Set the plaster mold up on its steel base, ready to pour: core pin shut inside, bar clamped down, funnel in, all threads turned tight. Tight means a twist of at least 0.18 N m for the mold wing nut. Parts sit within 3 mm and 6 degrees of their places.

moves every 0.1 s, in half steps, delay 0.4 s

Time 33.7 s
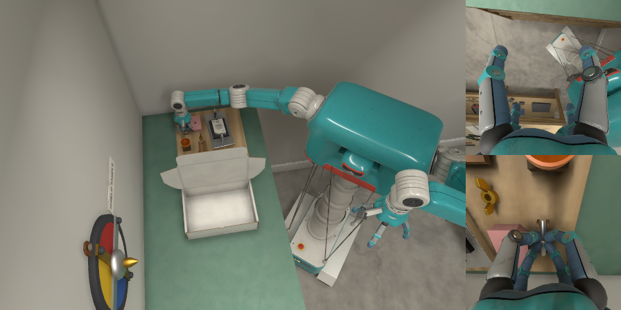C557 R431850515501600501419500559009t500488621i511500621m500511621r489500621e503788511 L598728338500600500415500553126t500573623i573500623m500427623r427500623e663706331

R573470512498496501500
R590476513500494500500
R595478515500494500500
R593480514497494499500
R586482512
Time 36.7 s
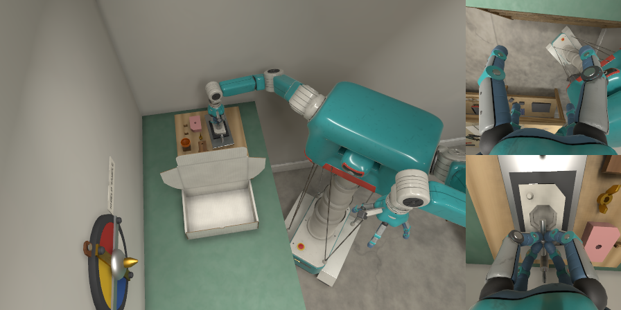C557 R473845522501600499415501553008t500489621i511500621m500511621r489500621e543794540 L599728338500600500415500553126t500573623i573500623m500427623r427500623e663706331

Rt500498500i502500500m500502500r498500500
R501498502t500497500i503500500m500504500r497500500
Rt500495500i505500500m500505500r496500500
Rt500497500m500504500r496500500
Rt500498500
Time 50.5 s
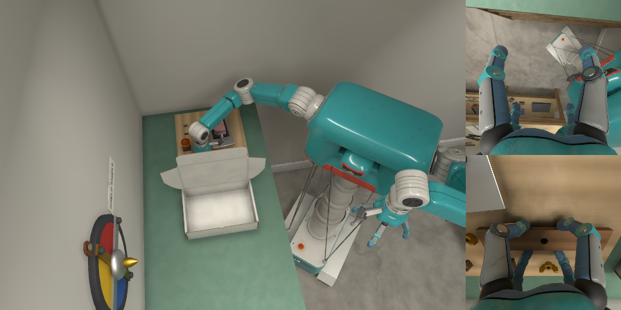C557 R457851471500600501441501419055t500466623i534500623m500534623r466500623e510789520 L598728338500600500415500553126t500573623i573500623m500427623r427500623e663706331

Rt500524490i465500483m500465482r535500482
Rt500523491i467500485m500466484r533500484
Rt500522492i468500486m500468485r532500485
R503496501t500521492i469500487m500469486r531500486
R501482502i470500487
R501466504t500520493m500470487r530500487
R504456518500498500500
R507452535
R515454558500496500500
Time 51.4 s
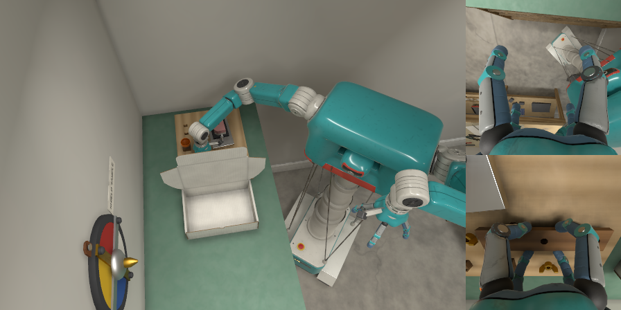C557 R458851471500600501441501419053t500467622i533500622m500533622r467500622e510789520 L598728338500600500415500553126t500573623i573500623m500427623r427500623e663706331

R519456576500494500500i471501488r530501487
R520458588500494500500i471501488r530501487
R522458594500494500500i471501488
R524460593500492500500
R522464587500492500500
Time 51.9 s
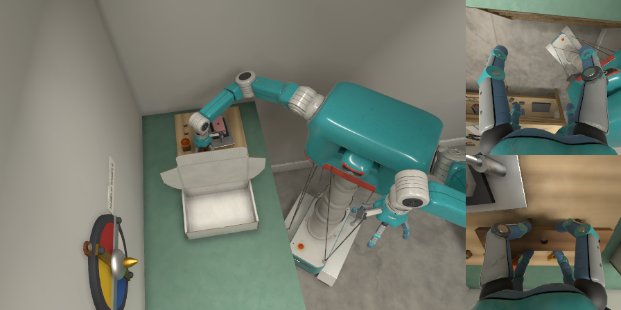C557 R460839482500600501443501418053t500467622i533500622m500533622r467500622e515781530 L598728338500600500415500553126t500573623i573500623m500427623r427500623e663706331

R519470576
R515478565500498500500
R511494545
R507508527502498499500
R504510513
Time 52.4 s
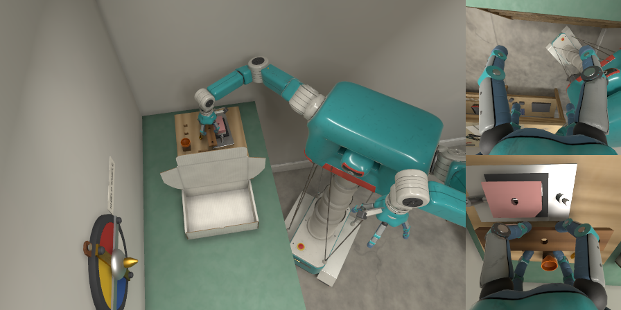C557 R466829506500600500449500414053t500467622i533500622m500533622r467500622e529774542 L598728338500600500415500553126t500573623i573500623m500427623r427500623e663706331

hold
R500500500
hold
Ri471501488r529501487
hold
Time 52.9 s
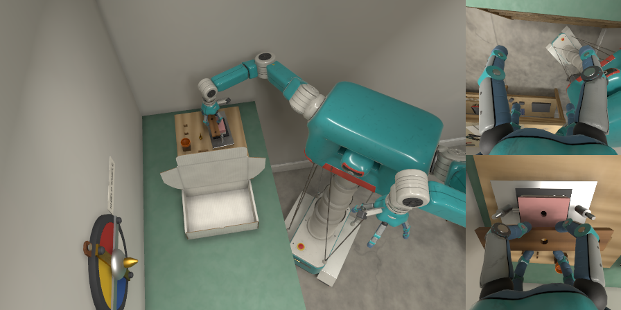C557 R467830512501600501450501414053t500467622i533500622m500533622r467500622e533774544 L598728338500600500415500553126t500573623i573500623m500427623r427500623e663706331

hold
R509498503i471501488m499471487r529501487
R519500506i471501488m499471487r530501487
R525500506i471501488m499470487r530501487e526512508
R527500506499502503500i471501488m499470487r530501487e530518507
R523504505i471501488m499470487r530501487e527522504
R516508505i471501488m499470487r530501487e519522500
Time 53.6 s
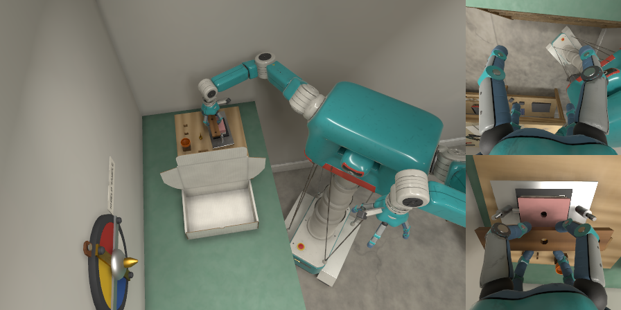C557 R469831513501600501450501414053t500467622i533500622m500533622r467500622e535774545 L598728338500600500415500553126t500573623i573500623m500427623r427500623e663706331

R509510503i471501488m499471487r529501487e512518498
R504512501i471501488m499471487r529501487
R503514501i471501488m499471487r529501487
R501514502i471502488m499470487r530502487
R500516500i471502488m499470487r530502487
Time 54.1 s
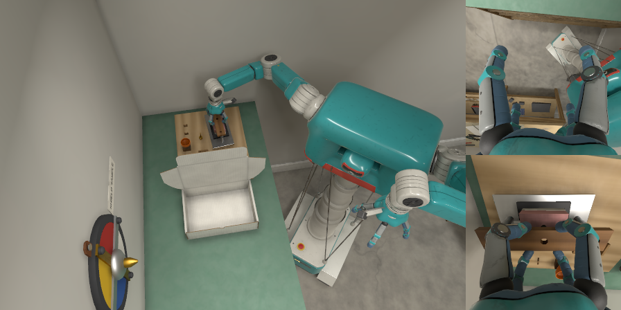C557 R474833514499600500449500414053t500467622i533500622m500533622r467500622e541779545 L598728338500600500415500553126t500573623i573500623m500427623r427500623e663706331

R500516500i471502488m499470487r530502487
R500516500i471502488m499470487r530502487
R500514500i471502488m499470487r530502487
R501508502i471502488m499471487r530502487
Ri471502488m499471487r530502487
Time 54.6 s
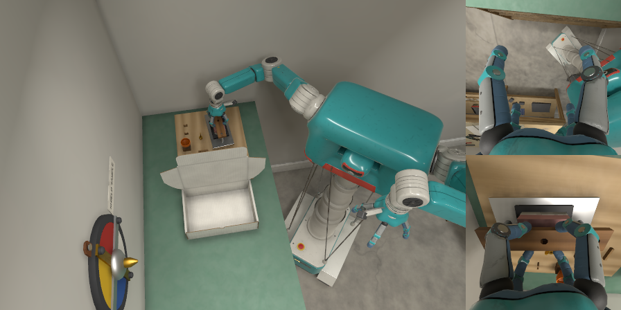C557 R474837514500600501449500414053t500467622i533500622m500533622r467500622e541781545 L598728338500600500415500553126t500573623i573500623m500427623r427500623e663706331

Ri471502488m499471487r530502487
Ri471502488m499470487r530502487
Rt500515495i477501492m499477492r523501492
Rt500505499i492501498m500492498r508501498
R500498500t500499500i501500500m500501500r499500500
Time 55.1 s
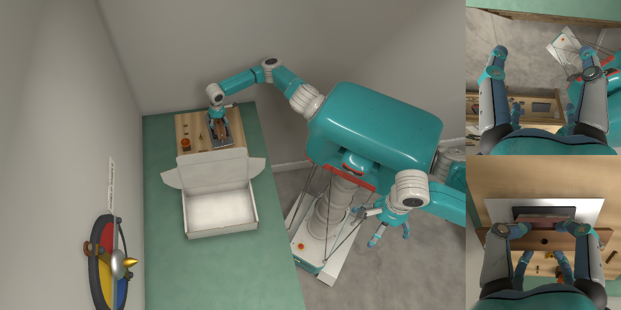C557 R474840514500600500449500414054t500466622i533500622m500533623r467500622e541782544 L598728338500600500415500553126t500573623i573500623m500427623r427500623e663706331

Rt500498500i502500500m500502500r498500500
R500498500t500497500i503500500m500503500r498500500
Rt500496500i503500500m500503500r497500500
Rt500493500i507500500m500507500r493500500
Ri507500500r492500500
Rt500497500i505500500r495500500
hold
Ri500500501
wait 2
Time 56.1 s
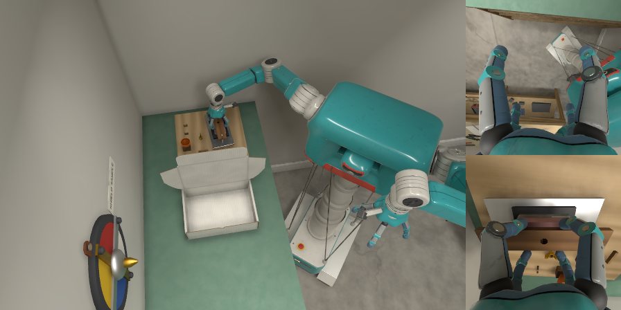C557 R474839514500600500449500414071t500457623i542500623m500542623r458500623e541782544 L598728338500600500415500553126t500573623i573500623m500427623r427500623e663706331

hold
R497478499500498500500
R492462496500492500500t500504501i496500500m500496501r504500501
R475464489501470502500t500512501i488500500m500488501r512500501
R457476478501446504500t500512500m500488500r512500500
R450490476502432506500t500504499i494500499m500494499r506500499
R453498478502428506500t500516495i476500492m500477492r523500492
R457502478502428506500t500504499i494500499m500494499r505500499
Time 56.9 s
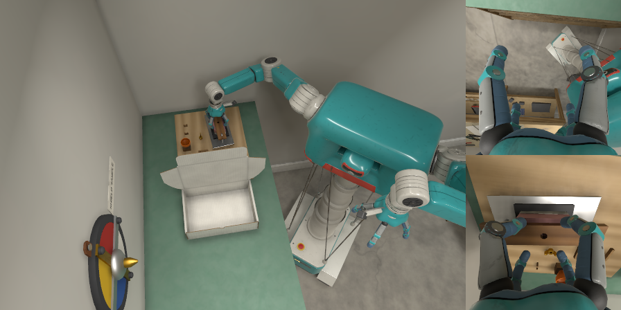C557 R473835514500600501454500411069t500459623i541500623m500541623r459500623e538779544 L598728338500600500415500553126t500573623i573500623m500427623r427500623e663706331

R459506478502428506500t500514496i482500494m500482494r518500494
R458512480504428507500t500494502i508500503m500508503r492500503
R460520481504428507500m500508503r492500503
R470532485504428507500t500492503
R480542490506436506500
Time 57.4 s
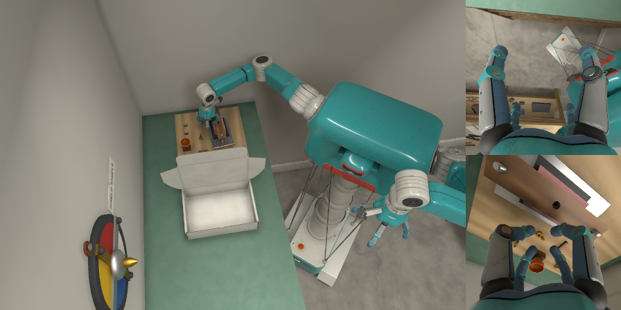C557 R460833507494600500515501401033t500476621i522500620m500522620r478500620e527775540 L598728338500600500415500553126t500573623i573500623m500427623r427500623e663706331

R490542495504458505500
R497536499503478501500
R501522502
hold
R500500500
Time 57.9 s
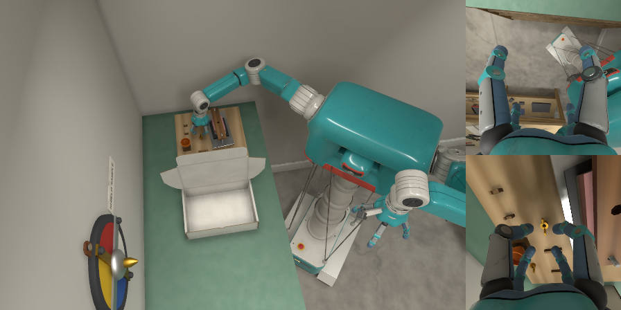C557 R452843503489599500572508431045t500470623i529500623m500529623r471500623e521777536 L598728338500600500415500553126t500573623i573500623m500427623r427500623e663706331

hold
hold
hold
R502506499498498501500t500505500i496500500m500495500r505500500
R501516497
R499524498500498500500t500505500i495500500m500495500r505500500
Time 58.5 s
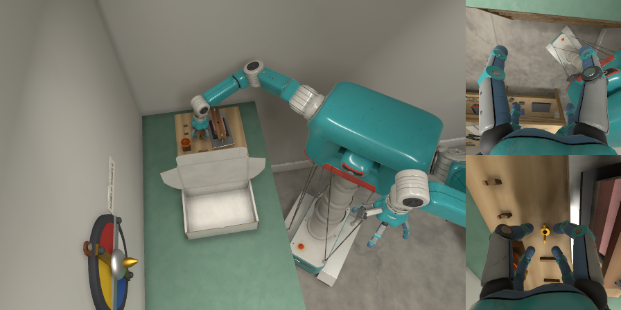C557 R451846503489599500574509433045t500470623i529500623m500529623r471500623e521778535 L598728338500600500415500553126t500573623i573500623m500427623r427500623e663706331

R500526500502496499500t500505500i495500500m500495500r505500500
R500522500t500505500i496500500m500495500r505500500
R501516502t500505500i495500500m500495500r505500500
R501508502t500505500i495500500m500495500r505500500
Rt500503500i495500500r504500500
Rt500504498i495500498m500494498r505500498
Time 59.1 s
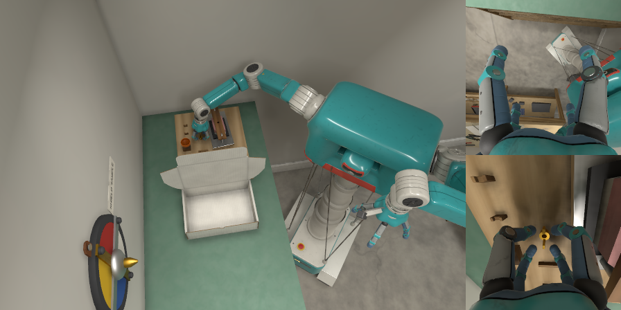C557 R451852502489599500576508435033t500477623i524500623m500523623r476500623e521781534 L598728338500600500415500553126t500573623i573500623m500427623r427500623e663706331

Rt500506498i492500497m500491497r508500497
Rt500507497i492500496m500490496r509500496
Ri493500497r508500497
hold
Rr505500498
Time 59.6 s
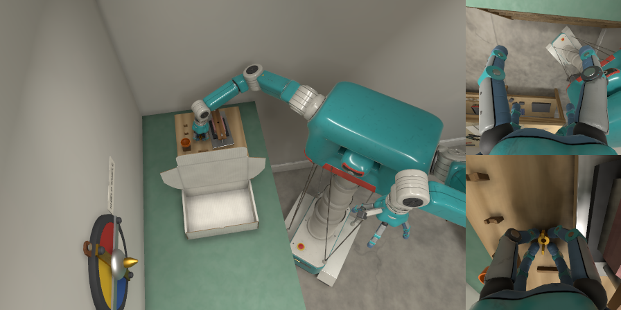C557 R451854503489599500576509435017t500485622i516500622m500515622r484500622e521782534 L598728338500600500415500553126t500573623i573500623m500427623r427500623e663706331

hold
Rt500502499i497500499m500497498r502500499
hold
Rm500497499
R501496502
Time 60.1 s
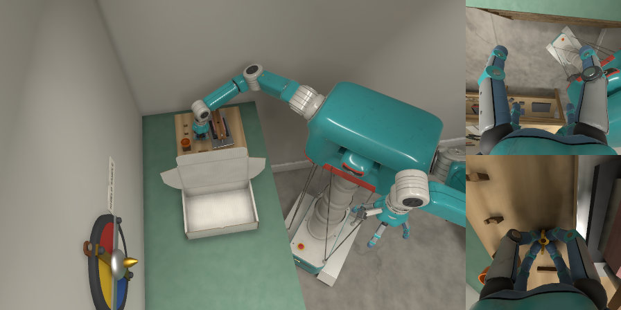C557 R451854503489599500576509435014t500486622i514500621m500514622r487500621e521782534 L598728338500600500415500553126t500573623i573500623m500427623r427500623e663706331

R501484502
R501470502500502500500m500496498
R504456505500510500500
R509448514500520500500i497500499
R516446530500534500500
